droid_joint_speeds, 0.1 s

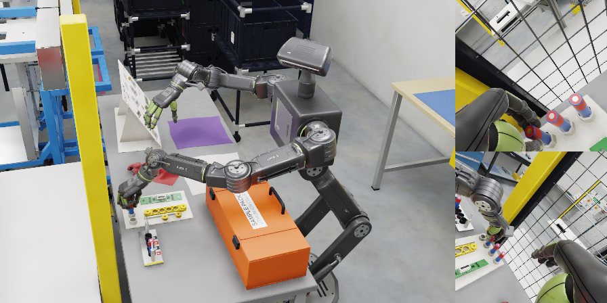R joints 81 43 -55 106 68 -78 27, 539 -131 272, 16 9 -98, 85 49 18, 96, tips 15 -12 123, 21 106 124, 4 106 125, -13 107 122, -28 104 102. L joints 79 11 -80 50 52 -61 45, 698 75 62, -1 -1 -100, -100 0 1, 11, tips 14 -34 125, 24 -61 126, 7 -59 125, -10 -40 62, -21 -39 56. Torso joints 422. Base. Camera 758 1541 1257, -23 -80 -55, -97 25 3

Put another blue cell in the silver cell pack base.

[0.00, 0.00, 0.00, 0.00, 0.00, 0.00, 0.00, 0.00, 0.000, 0.000, 0.000, 0.000, 0.000, 0.000, 0.000, 0.000, 0.000, 0.000, 0.000, 0.000, 0.000, 0.000, 0.000, 0.05, 0.02, 0.03, 0.05, 0.02, -0.07, 0.00, 1.00, 0.000, 0.000, 0.000, 0.000, 0.000, 0.000, 0.000, 0.000, 0.000, 0.001, -0.004, -0.015, 0.000, 0.000, 0.000, 0.000, 0.000, 0.000, 0.00]
